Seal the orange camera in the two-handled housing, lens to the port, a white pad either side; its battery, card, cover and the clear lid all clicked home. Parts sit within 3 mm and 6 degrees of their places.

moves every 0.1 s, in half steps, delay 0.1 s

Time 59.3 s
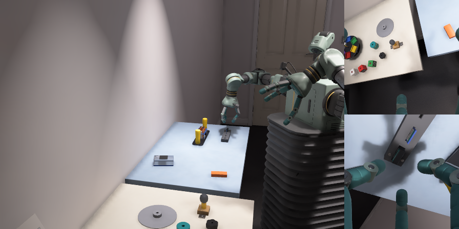C517 R584644712491599506404489526049t500467647i528516646m472517647e639588759 L593572534423563504506502600142t500582647i571459647m429459647e659572476

hold
R501518503497500493500t500505500i497498500m504498500
R498540503493502488500t500506500i496498500m504497500
R495560504491502485500t500506500i496498500m504497500
R493568503491502485500t500506500i496498500m504497500
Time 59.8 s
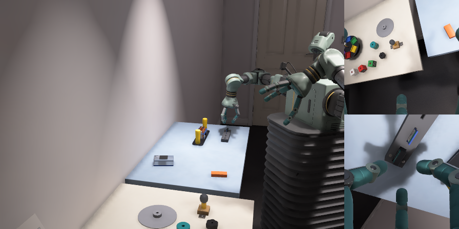C517 R584646713493600505404492526043t500471647i526515646m474515647e638588759 L593572534423563504506502600142t500582647i571459647m429459647e659572476

R496562502493500488500i496498500m504497500
R499550502i496498500m504498500
R502532501t500504499i496498499m504498499
Rt500500499i498499500m501500500
Rt500499500
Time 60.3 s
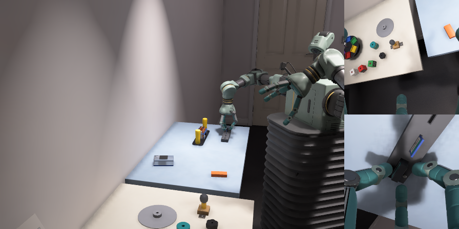C517 R583657713500600501404500527030t500478647i520512646m480512647e636588759 L593572534423563504506502600142t500582647i571459647m429459647e659572476

hold
hold
hold
R501498498t500508500i493496500m507496500
R502498497499500502500t500504500i498499500m502499500
Rt500505498i494496497m506496497
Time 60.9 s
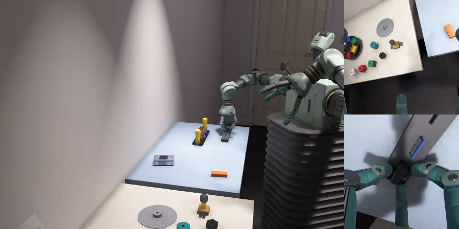C517 R583658713500600500404500527027t500479647i518511647m481511647e635588758 L593572534423563504506502600142t500582647i571459647m429459647e659572476

Rt500505500i496497500m505497500
Rt500504501i497498501m503498501
Rt500498501m502499501
Rt500500499i498499500m501499500
Rt500505498i496497498m505497498
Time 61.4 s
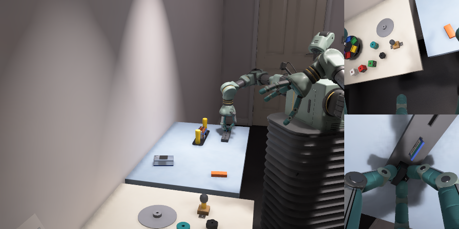C517 R583658713500600500404500527016t500484647i513508647m486508647e636588759 L593572534423563504506502600142t500582647i571459647m429459647e659572476

Rt500509496i492495495m508495495
Rt500508497
hold
Ri496495498m504495498
R500498500t500507497
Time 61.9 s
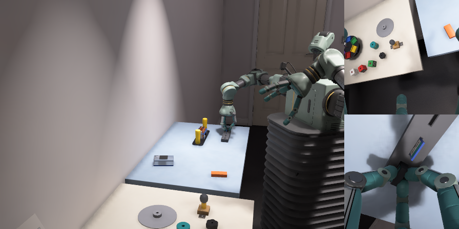C517 R583658713500600500404500527010t500485646i509507645m490507645e636588759 L593572534423563504506502600142t500582647i571459647m429459647e659572476

hold
hold
R503492499
R503474499
R499452497
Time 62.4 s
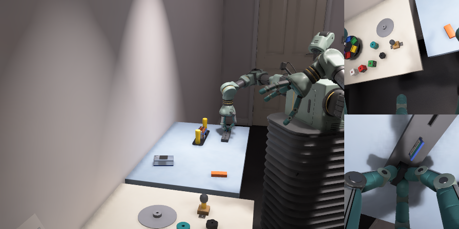C517 R583658713500600500404500527010t500485646i509507645m490507646e636588758 L593572534423563504506502600142t500582647i571459647m429459647e659572476

R479430491504500505500t500508497i498495498m503494498
R456418483507500512500
R433422475511500524500t500507497i496496497m505496497
R420436469515500536500
R420452464518500545500
